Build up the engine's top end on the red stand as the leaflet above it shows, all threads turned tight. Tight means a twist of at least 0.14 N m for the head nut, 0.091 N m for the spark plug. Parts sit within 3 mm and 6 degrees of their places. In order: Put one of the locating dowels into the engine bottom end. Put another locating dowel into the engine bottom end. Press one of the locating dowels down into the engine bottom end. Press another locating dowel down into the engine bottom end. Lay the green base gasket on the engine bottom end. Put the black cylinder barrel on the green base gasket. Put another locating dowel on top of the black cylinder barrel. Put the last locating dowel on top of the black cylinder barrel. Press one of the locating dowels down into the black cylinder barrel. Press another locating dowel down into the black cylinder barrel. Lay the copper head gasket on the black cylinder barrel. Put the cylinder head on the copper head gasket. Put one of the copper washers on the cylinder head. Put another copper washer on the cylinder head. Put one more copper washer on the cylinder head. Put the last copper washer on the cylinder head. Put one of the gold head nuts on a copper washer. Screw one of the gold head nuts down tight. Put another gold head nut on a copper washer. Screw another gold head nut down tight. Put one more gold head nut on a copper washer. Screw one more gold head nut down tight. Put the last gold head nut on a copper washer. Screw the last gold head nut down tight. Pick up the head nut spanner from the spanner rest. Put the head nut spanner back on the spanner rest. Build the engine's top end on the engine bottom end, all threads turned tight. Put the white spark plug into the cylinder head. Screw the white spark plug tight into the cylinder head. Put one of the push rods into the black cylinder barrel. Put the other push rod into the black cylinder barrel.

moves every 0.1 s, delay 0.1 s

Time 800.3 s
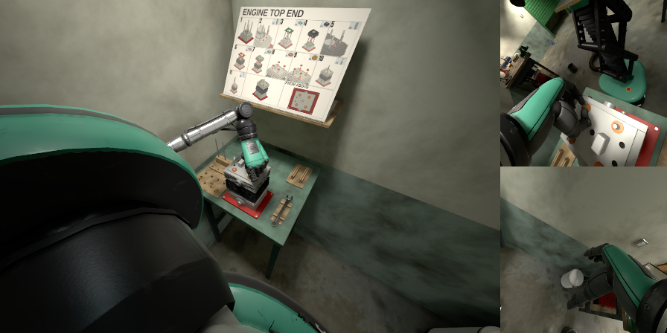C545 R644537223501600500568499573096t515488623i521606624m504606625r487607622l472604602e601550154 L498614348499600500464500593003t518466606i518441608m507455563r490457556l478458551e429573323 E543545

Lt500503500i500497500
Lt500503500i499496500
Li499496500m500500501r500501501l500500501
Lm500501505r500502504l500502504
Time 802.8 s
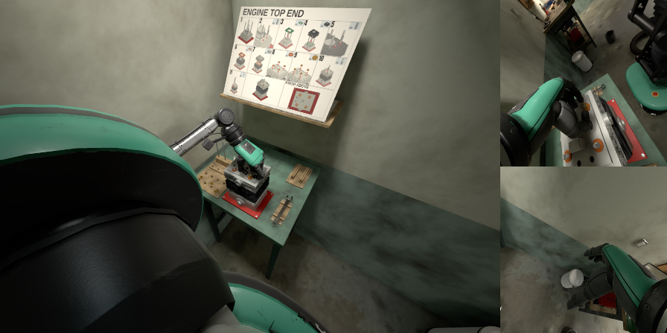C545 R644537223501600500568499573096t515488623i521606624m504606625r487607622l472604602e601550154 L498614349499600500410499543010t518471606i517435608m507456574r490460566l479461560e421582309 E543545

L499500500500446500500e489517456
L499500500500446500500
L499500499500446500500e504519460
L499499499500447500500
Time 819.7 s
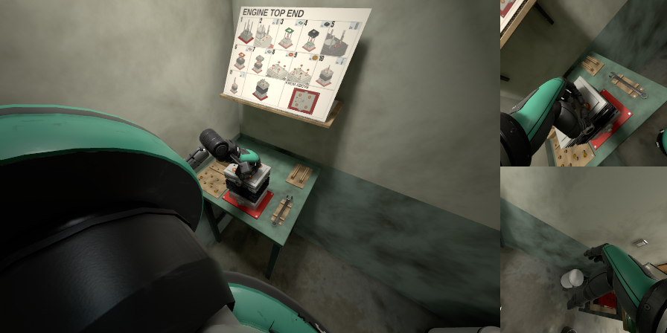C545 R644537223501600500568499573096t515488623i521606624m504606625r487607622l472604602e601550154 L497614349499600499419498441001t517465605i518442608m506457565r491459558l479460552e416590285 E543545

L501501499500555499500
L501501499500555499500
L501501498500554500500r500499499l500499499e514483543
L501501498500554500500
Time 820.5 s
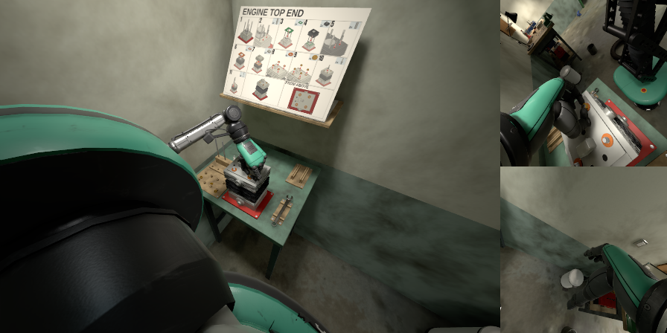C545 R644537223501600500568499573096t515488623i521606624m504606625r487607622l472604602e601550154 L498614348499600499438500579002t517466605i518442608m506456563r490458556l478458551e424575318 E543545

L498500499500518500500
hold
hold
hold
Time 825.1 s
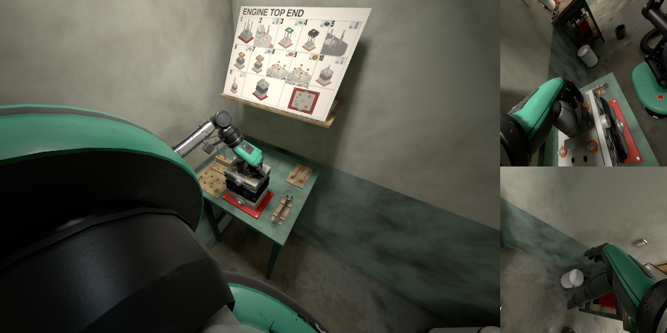C545 R644536223501600500568499573096t515488623i521606624m504606625r487607622l472604602e601550154 L498614348499600499408499540009t518471606i518435608m506457574r490460566l478460559e421585305 E543545

L499500500500463500500e493513468
L498500500500454500500
L498500499501448500500
L498500499501447500500e505518459
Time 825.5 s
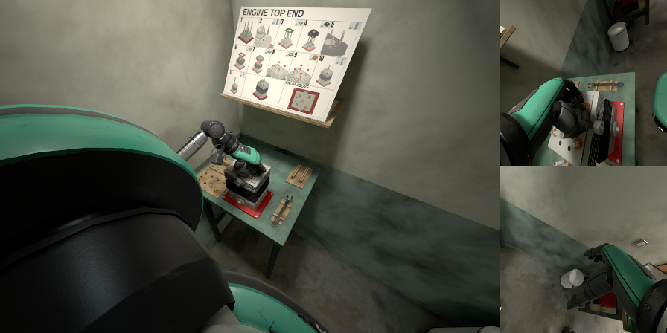C545 R644537223501600500568499573096t515488623i521606624m504606625r487607622l472604602e601550154 L497615349499600499401499486009t518471606i518435608m506457574r490460566l478460559e418589294 E543545

L499499500501446500500
L500499499500446500500
L500499499500447501500
L500499499500447501500
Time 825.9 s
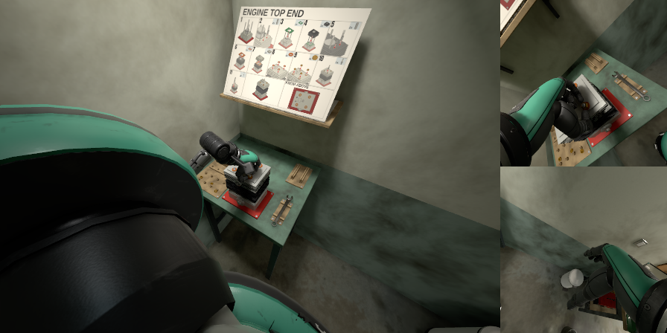C545 R644537223501600500568499573096t515488623i521606624m504606625r487607622l472604602e601550154 L497614348500600499438499421009t518471606i518435608m506457574r490460566l478460559e423596279 E543545

L500500499500446501500
L500500498500448500500
L501500498500457501500
L501500498500468501500t500497500i500503500e529507506
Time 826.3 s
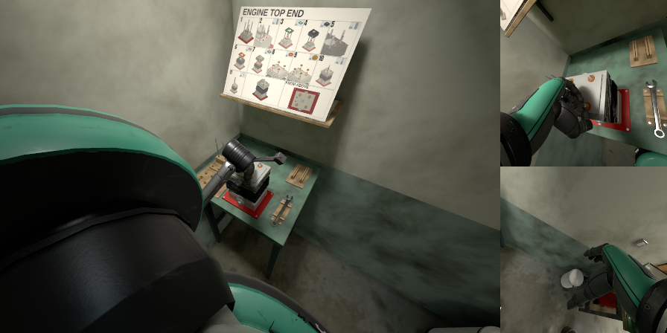C545 R644537223501600500568499573096t515488623i521606624m504606625r487607622l472604602e601550154 L496614348501600499507499400009t518471606i518435608m506457574r490460566l478460559e438604275 E543545

L501499499500483501500t500495500i501505500
L500500500500494501500
Li501505500
L500500500t500503500i500505500
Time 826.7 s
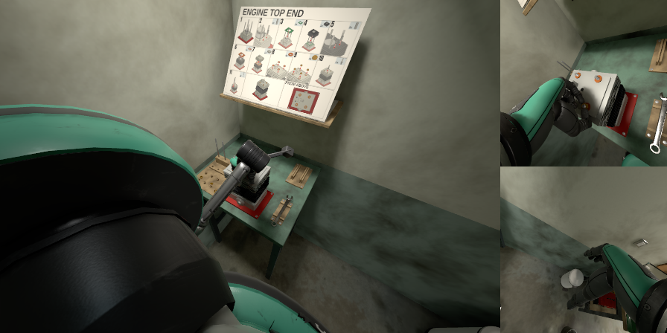C545 R644537223501600500568499573096t515488623i521606624m504606625r487607622l472604602e601550154 L497614348500600500529500404003t518467607i519440608m506457574r490460566l478460559e446606276 E543545

Li500505500
Lt500500499i500501499
Lt500496498i501503497m500500498r500500498l501500498
Lt500494497i501504496m500500497r500500497
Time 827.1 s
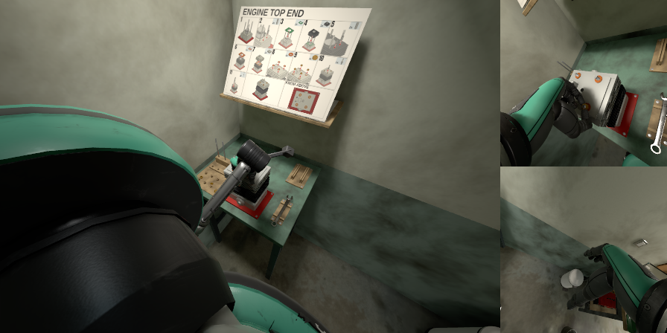C545 R644537223501600500568499573096t515488623i521606624m504606625r487607622l472604602e601550154 L497614348500600499529499404003t518468606i518442608m506457574r490460566l478460559e446606276 E543545

Lt500496498i500503498m500500497r500500497l501500497
L500500500500502500500t500496499i501505498m500500497r500500497
L500500500500511500500i501506498m500500497r500500497l500500498
L500500501500522500500m500500497r500500497l500500498
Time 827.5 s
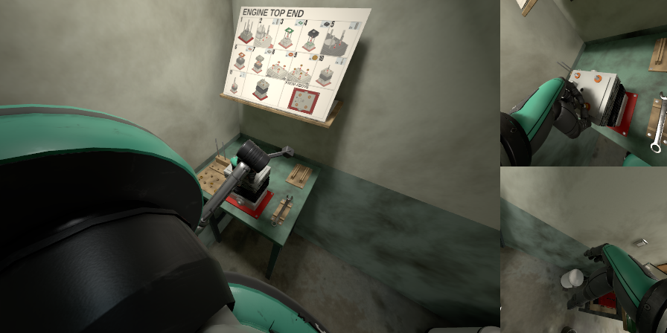C545 R644537223501600500568499573096t515488623i521606624m504606625r487607622l472604602e601550154 L497614348500600499526499404002t517466606i519442607m507457570r490460562l479460556e446606276 E543545

L500501501500536500500t501495498i501507497m500500497r500500497l500500498
L500501501500547500500m500500497r500500497l500499498e454484501
L500501501500553500500m500500497l500499498
L500501501500554500500r500499498l500499498
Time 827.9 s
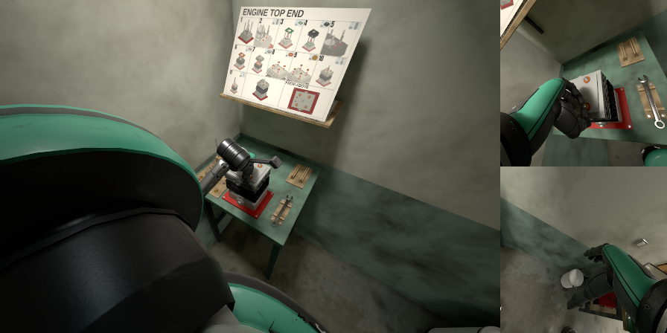C545 R644537223501600500568499573096t515488623i521606624m504606625r487607622l472604602e601550154 L497614348499600499473499404001t518466606i518442608m507457566r490460559l479460553e433602276 E543545

L501501500500554499500i501506497m500499498l500499498
L501501500500554499500e472476524
L501501500500555499500m500499499r499499499
L501501499500555500500e490479537
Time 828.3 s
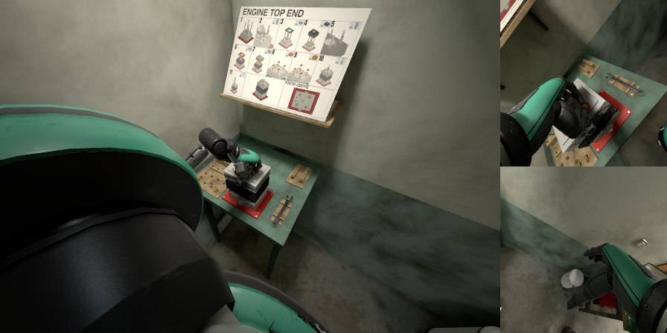C545 R644537223501600500568499573096t515488623i521606624m504606625r487607622l472604602e601550154 L497614349499600499414499449002t517466606i518442608m507456563r491459557l478459551e418593284 E543545

L501501499500554500500
L501501499499554500500r500498499
L501501499499555500500e512482544
L501501498500555499500
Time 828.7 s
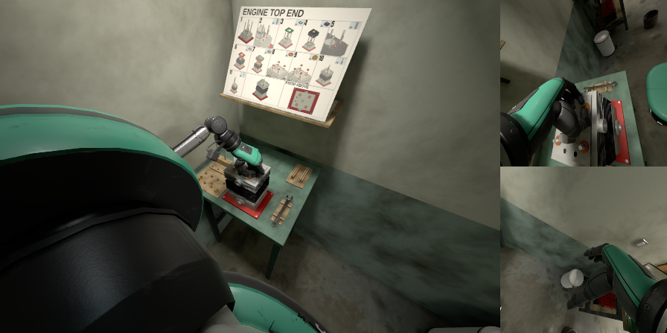C545 R644537223501600500568499573096t515488623i521606624m504606625r487607622l472604602e601550154 L498614348499600500403499523002t517466605i518442608m507455563r490458556l478458551e416584300 E543545

L500501498500554499500
L500500498500552500500
L500500498500544501500e521481532
L499500499499532500500e513479525
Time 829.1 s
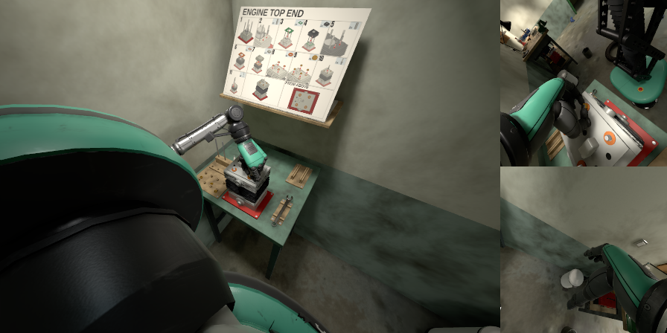C545 R644537223501600500568499573096t515488623i521606624m504606625r487607622l472604602e601550154 L498615348500600500445500583002t517466606i518442608m507455563r490457556l478458551e425578316 E543545

L498500499499517500500
L499500500500506500500
L499501500
hold
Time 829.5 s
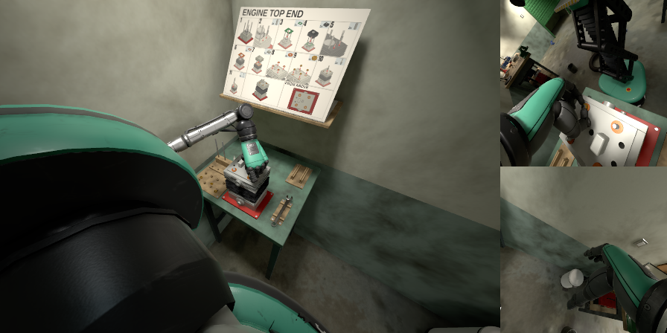C545 R644537223501600500568499573096t515488623i521606624m504606625r487607622l472604602e601550154 L498615348499600499464500593002t517466606i518442608m507455563r490457556l478458551e429573323 E543545

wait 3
Lt501498499i501504498
Lt500500501i500501500
Lt500501500i500499500
Lt500502500i500498500
Lt500503500i500498500
Lt500503500i500497500
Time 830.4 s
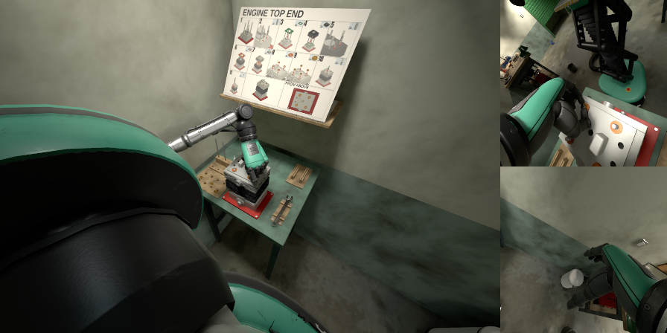C545 R644537223501600500568499573096t515488623i521606624m504606625r487607622l472604602e601550154 L498615348499600499464500593004t517467606i518441608m507455563r490457556l478458551e429573323 E543545

L500499500t500503500i499496500
Li499496500m500500501r500500501l500500501
Lm500501505r500502504l500500503
Lm500502507r500501503l500501503
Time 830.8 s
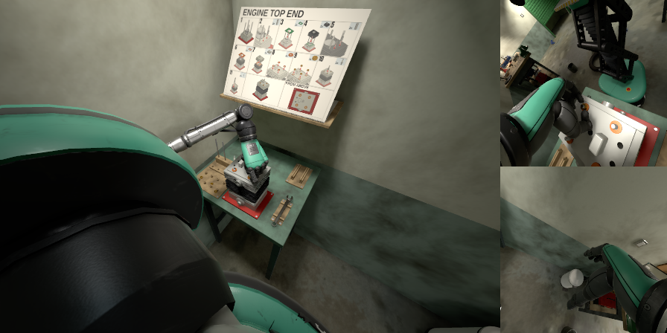C545 R644537223501600500568499573096t515488623i521606624m504606625r487607622l472604602e601550154 L498615348499600499464500593010t517471606i518436608m507455563r490457556l478458551e429573323 E543545

L500500500500494500500m500501507r500502506l501502505
L500500501500484500500m500500506l500501503
L499500501500471500500r500500504
L498500501500458500500r500500502l500500502
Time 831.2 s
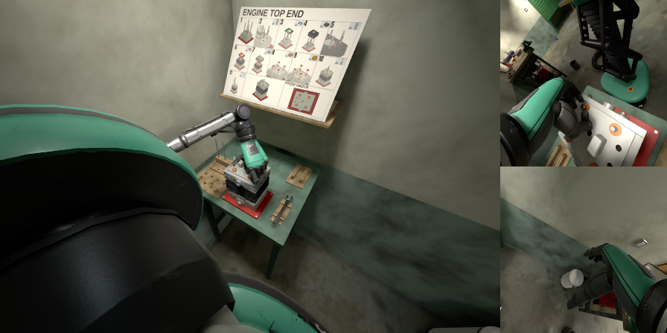C545 R644537223501600500568499573096t515488623i521606624m504606625r487607622l472604602e601550154 L498615348499600499455500589010t517471606i517435608m507457572r490460562l478460556e427573322 E543545

L498500500500450500500r500500502
L499500500500447500500r500500502
L499500501501446500500l501500501
L499500501501446500500r500500501e478514458
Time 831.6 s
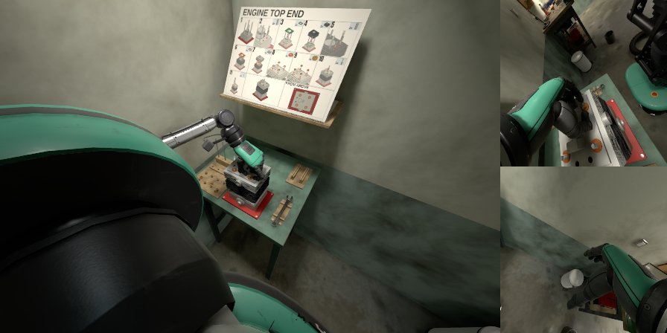C545 R644537223501600500568499573096t515488623i521606624m504606625r487607622l472604602e601550154 L498615348499600499410499543010t517471606i517435608m507457574r490460565l478460558e413570312 E543545

L498500500500446500500
L498500499500446500500l500501501
L498500499500446500500e501523467
L499499499501446500500
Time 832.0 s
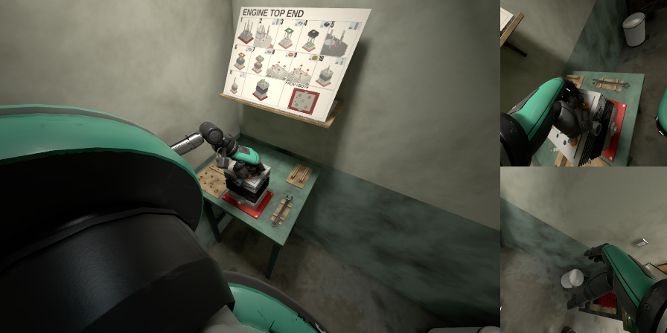C545 R644537223501600500568499573096t515488623i521606624m504606625r487607622l472604602e601550154 L497615348499600499405498469010t517471606i517435608m507457574r490460566l479461559e406576296 E543545

L500500499501446500500
L500500499500445500500
L500500499500445501500
L500500499500446501500
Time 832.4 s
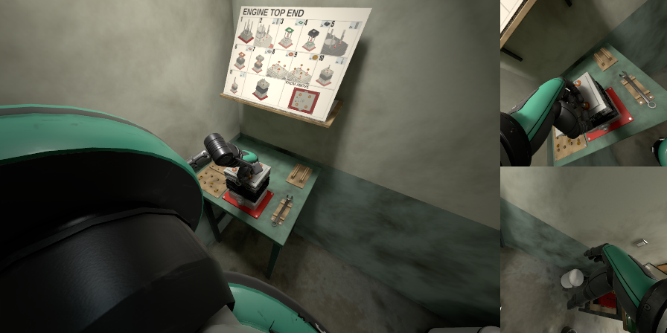C545 R644536223501600500568499573096t515488623i521606624m504606625r487607622l472604602e601550154 L497615348500600499453499412010t517471606i517435608m507457574r490460566l479461560e413587287 E543545

L501500499500452501500
L502500498500461501500
L502500498499475501500t501495501i501506500
L501500498499489501500
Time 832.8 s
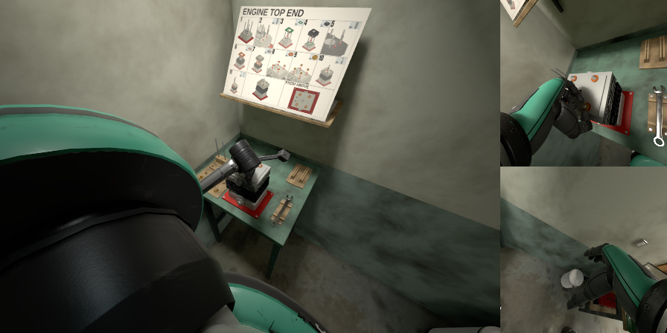C545 R644536223501600500568499573096t515488623i521606624m504606625r487607622l472604602e601550154 L496614348501600500519500402010t517471606i517435608m507457574r490460566l479461560e430598288 E543545

L500500499t500496500i501506499
L500500500500500501500i501506500
L500500500t500503499i500501499
Lt500500498i500502498m500500499r500500499l500500499
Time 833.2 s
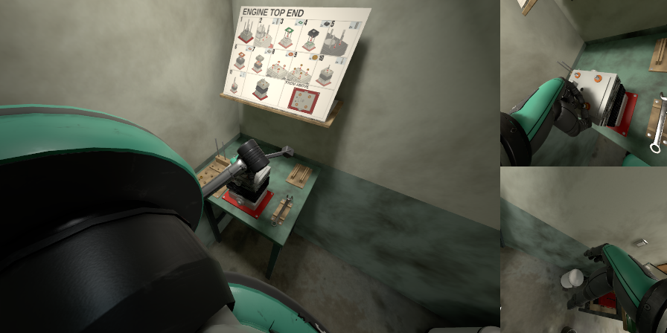C545 R644536223501600500568499573096t515488623i521606624m504606625r487607622l472604602e601550154 L497614348500600500528500404003t518467607i518441608m507457574r490460566l479461560e434600289 E543545

Lt501497498i501504497m500500497r500500497l501500497
Lt500495498i501506497
L500500500500506500500i501506497m500500497r500500497l501499497
L500500500500516500500t500495498i501507497m500500497r500500497l501499497
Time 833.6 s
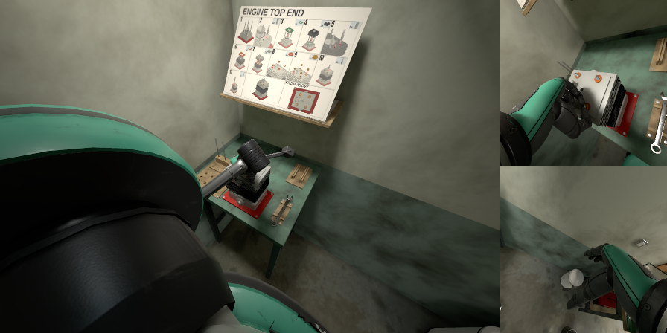C545 R644536223501600500568499573096t515488623i521606624m504606625r487607622l472604602e601550154 L497614348499600500528500404002t518466605i519442607m507457571r490460564l479461557e434600289 E543545

L500500501500529500500m500500497r500500497
L500501501500542500500m500500497r500500497l500500498
L500501501500551500500m500500497r500500497l500500498
L500501501500554500500
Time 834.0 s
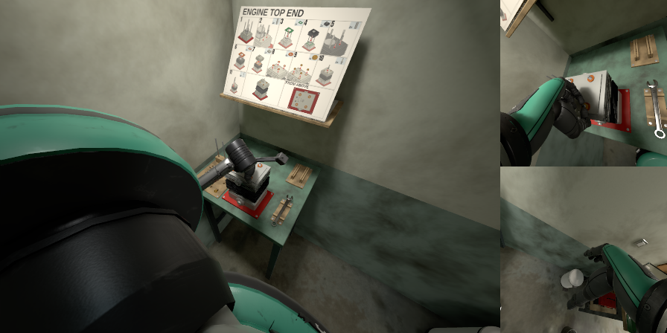C545 R644537223501600500568499573096t515488623i521606624m504606625r487607622l472604602e601550154 L497614348499600499491499400001t517466605i518442608m507457567r490460560l479460554e423595288 E543545

L501501500500554500500m500500497r500499498l500499498
L501501500500554499500
L501501500499554499500
L501501500499554499500t501497499m500499499r499499499l500499499
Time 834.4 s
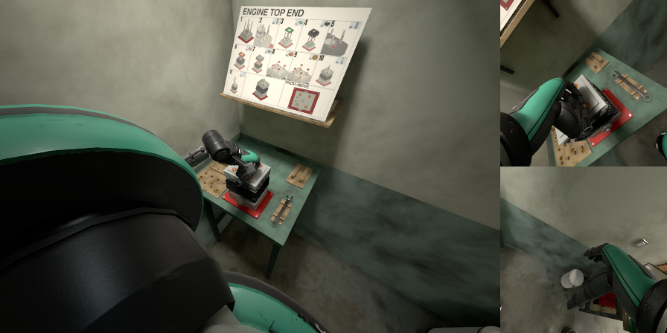C545 R644536223501600500568499573096t515488623i521606624m504606625r487607622l472604602e601550154 L497615348498600499425498434001t517465605i518442608m507457564r491459558l479459552e408581291 E543545

L501501499500554500500e500476533
L501500499500555499500
L501501498500555499500m500499500r500499499
L501501498500555499500e523485540
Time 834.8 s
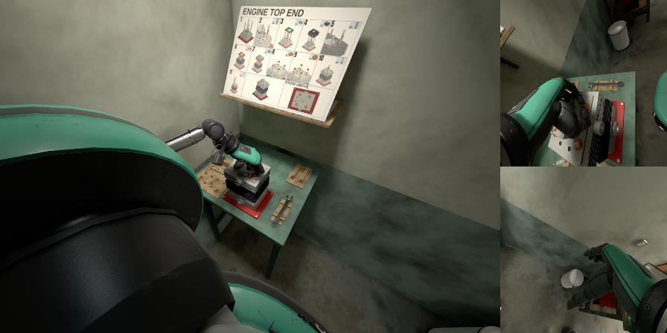C545 R644536223501600500568499573096t515488623i521606624m504606625r487607622l472604602e601550154 L498615348499600500400499504002t517466605i518442608m507456563r490458557l478458551e407570304 E543545

L500501498500554500500
L499501498499554500500
L499501498499548500500
L499500498500539500500
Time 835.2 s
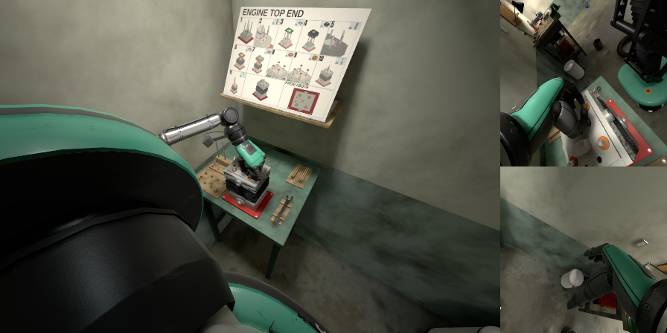C545 R644537223501600500568499573096t515488623i521606624m504606625r487607622l472604602e601550154 L498615348499600500431500572002t517466606i518442608m507455563r490458556l478458551e418566319 E543545

L499500498500525500500
hold
L499501499500503500500
hold
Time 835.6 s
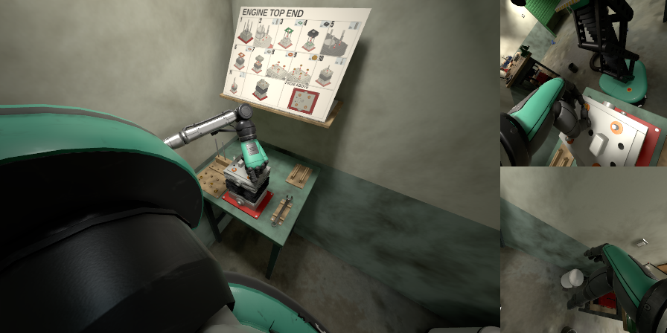C545 R644537223501600500568499573096t515488623i521606624m504606625r487607622l472604602e601550154 L498615348500600499464501593002t517466606i518442608m507455563r490458556l478458551e427569324 E543545

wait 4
Lt501498499i501503498
Lt501500500i500501500
Lt500501500i500499500
Lt500502500i500498500
L499500500t500503501i500498500
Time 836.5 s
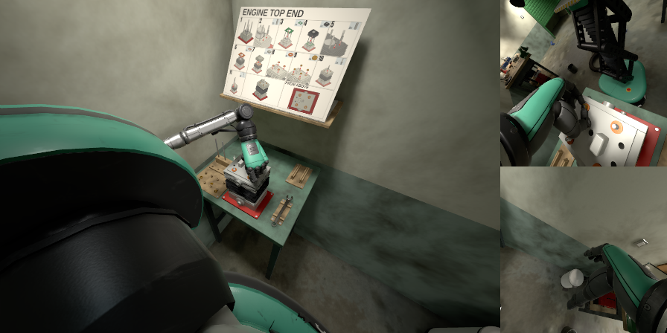C545 R644537223501600500568499573096t515488623i521606624m504606625r487607622l472604602e601550154 L498615348500600499465501594003t517467606i518442608m507455563r490458556l478458551e427570324 E543545

Lt500504501i499497500
Lt500504500i499496500m500500501r500500501
Lt500501500i499496500m500501505r500502503l500501501
Lm500502507r500502506l500502505
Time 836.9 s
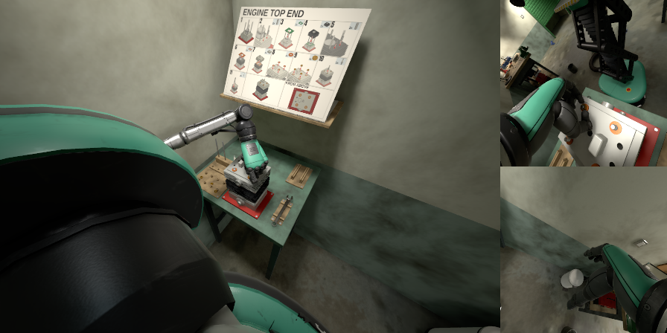C545 R644537223501600500568499573096t515488623i521606624m504606625r487607622l472604602e601550154 L498615348500600499464501593009t517471607i518438608m507455563r490458556l478458551e427570324 E543545

L500500500m500501507r500501504l500501504
Lm500500506r500500503l501501506
Lr500500502
Lr500500502l501501504
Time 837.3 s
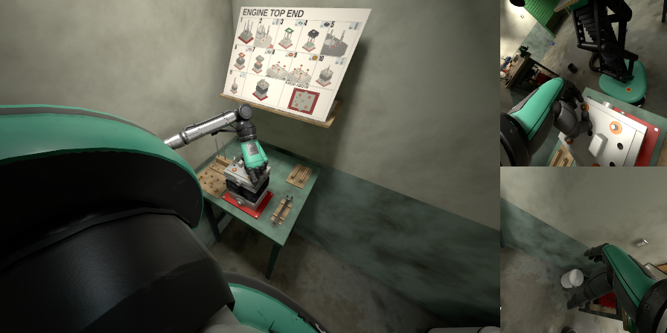C545 R644537223501600500568499573096t515488623i521606624m504606625r487607622l472604602e601550154 L498615348500600499464501593010t517471607i517435608m507456572r490459562l478460556e427570324 E543545

Lr500500502l500500502
Lr500500502
Lr500500502e503507497
Le508517493
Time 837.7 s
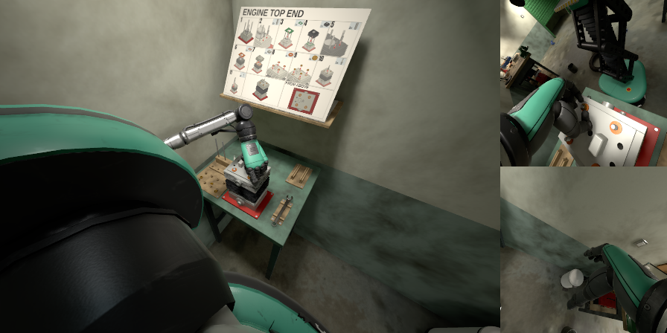C545 R644537223501600500568499573096t515488623i521606624m504606625r487607622l472604602e601550154 L498615348500600499464501593010t517471607i517435608m507456574r490460565l479461560e427570324 E543545

Le512524490
Le514526488
Le516525488
Le513518491
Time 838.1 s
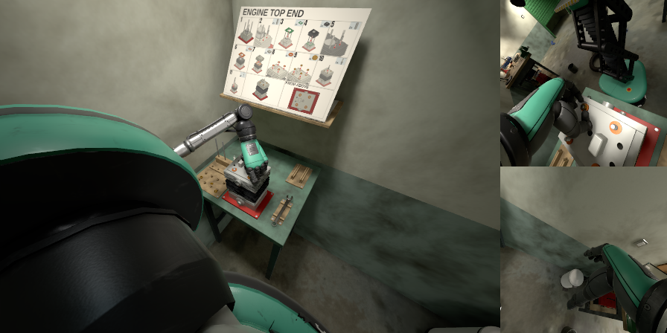C545 R644537223501600500568499573096t515488623i521606624m504606625r487607622l472604602e601550154 L498615348500600499464501593010t517471607i517435608m507456574r490460566l479461560e431578320 E543545

L500500499500500501500
hold
hold
L500500502500489500500e488494499
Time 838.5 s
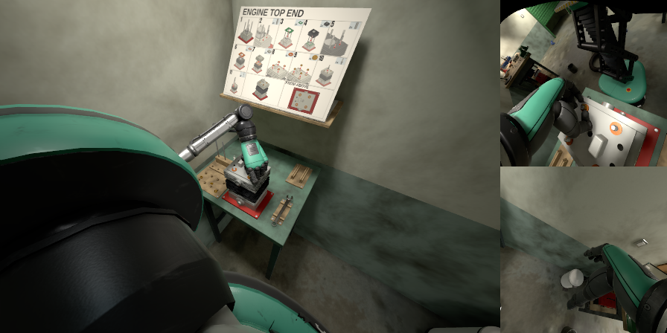C545 R644537223501600500568499573096t515488623i521606624m504606625r487607622l472604602e601550154 L498615347499600499464501593010t517471607i517435608m507456574r490460566l479461560e435582318 E543545

L500500503501477500500e474486497
L499500502501463500500e464487488
L499499501500453500500
L498499500500447499500
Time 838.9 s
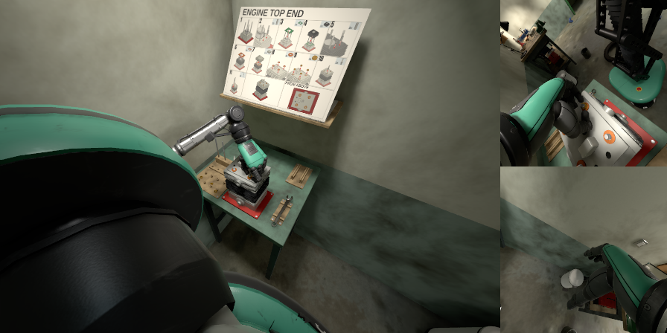C545 R644537223501600500568499573096t515488623i521606624m504606625r487607622l472604602e601550154 L498615348499600500432499574010t517471607i517435608m507456574r490460566l479461560e426579316 E543545

L498499500500446499500
L498500500500446500500e481516456
L499500500500446500500
L499500500500446500500
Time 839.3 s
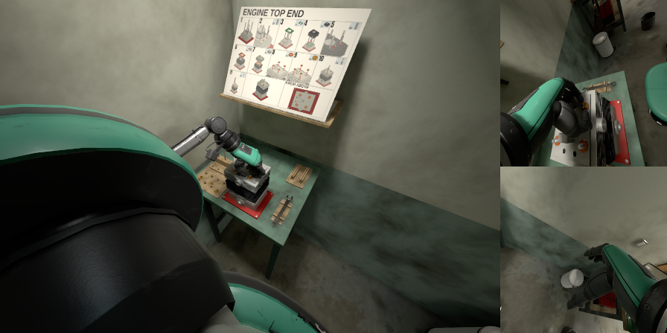C545 R644537223501600500568499573096t515488623i521606624m504606625r487607622l472604602e601550154 L498615349499600499400499506010t517471607i517435608m507456574r490460566l479461560e415582301 E543545

L499500500500446500500e503519461
L499500499500446500500
L499499499501446501500
L499500498501446501500e534529474
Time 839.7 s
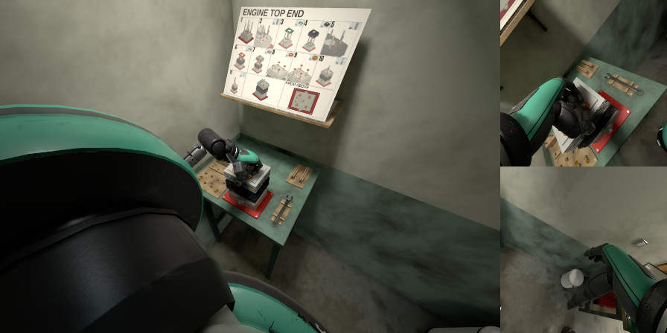C545 R644537223501600500568499573096t515488623i521606624m504606625r487607622l472604602e601550154 L497615349500600499424499435010t517471607i517435608m507456574r490460566l479461560e416590285 E543545

L500500499500446501500
L501500498500446500500
L501499498500448501500
L502500498500457501500
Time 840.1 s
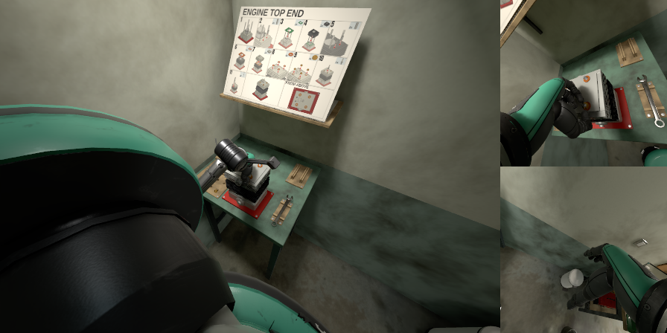C545 R644537223501600500568499573096t515488623i521606624m504606625r487607622l472604602e601550154 L496615348500600500490500401010t517471607i517435608m507456574r490460566l479461560e430601277 E543545

L502500499500468501500t500497500i500503500
L502500499499482501500t501495500i501506500
hold
Lt500497500i501506500
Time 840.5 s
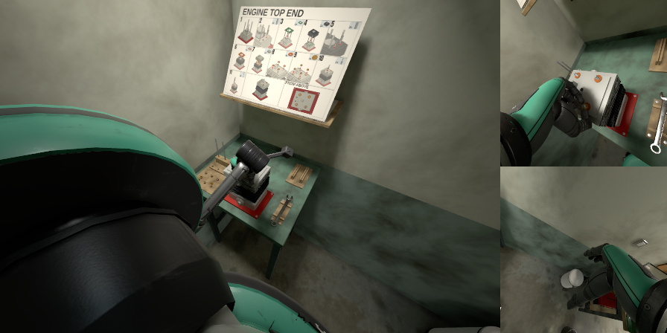C545 R644537223501600500568499573096t515488623i521606624m504606625r487607622l472604602e601550154 L497614348500600499529499404004t518467607i518439608m507456574r490460566l479461560e444605277 E543545

Lt500503499i501506499
Lt500501498i500502498
Lt501498498i501503497m500500498r500500498l500500498
L500500499t501495498i501505496m500500497r500500497l501500497
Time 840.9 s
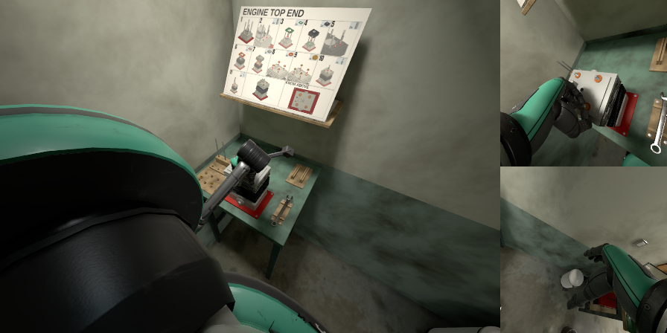C545 R644537223501600500568499573096t515488623i521606624m504606625r487607622l472604602e601550154 L497615348500600499529499404004t518468606i518442608m507456573r490460566l479461560e445605278 E543545

L500500499500502500500m500500497r500500497
L500500500500511500500t500495498i501507497m500500497r500500497l501499497
L500500500500522500500m500500497r500500497
L500500501500536500500m500500497r500500497l500500498
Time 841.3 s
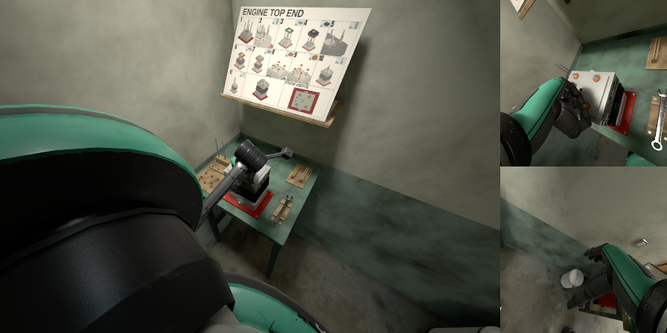C545 R644537223501600500568499573096t515488623i521606624m504606625r487607622l472604602e601550154 L497615348499600499519499402002t518466606i519442608m507456569r490460562l479460556e443605278 E543545

L500501501500547500500m500500497r500500497l500500498
L500501501500553500500
L501501501500555499500m500500497r500499498l500499498
L501501500500555499500
